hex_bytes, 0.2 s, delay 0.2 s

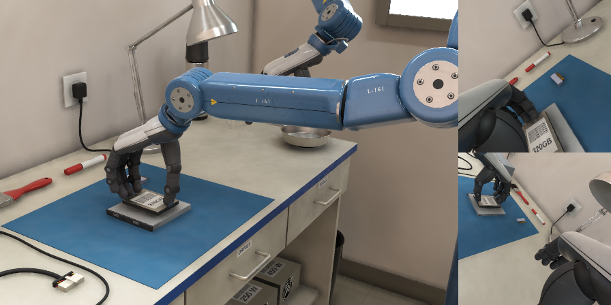R 147 421 1388, 0 100 0, -100 0 6, 136, tips 21 -15 175, 30 149 177, 5 149 178, -18 150 173, -40 147 146. L -150 513 1122, 0 100 1, 83 0 -55, 75, tips 21 -20 177, 30 -114 178, 6 -118 178, -18 -112 173, -39 -114 155. Camera 562, 1 35 94, 100 -3 0

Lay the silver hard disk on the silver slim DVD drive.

8018008008008008000008008008008008008008008008008008008008008008007FF7F382E8008008008F0800800800800800800800800800800800800800800800
